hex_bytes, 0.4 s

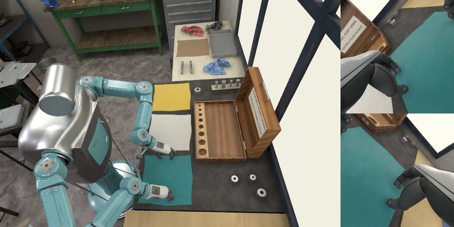R -155 983 294, 0 100 0, 100 0 -5, 40, tips 15 19 124, 21 74 125, 4 74 125. L -144 984 501, 0 100 0, -100 0 5, 40, tips 15 -19 124, 21 -74 126, 4 -75 125. Base. Camera 1005, -9 77 63, 99 12 0

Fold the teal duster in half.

8018008448008008009388008008008008008008008008008027FF841800800800956800800800800800800800800800800800800
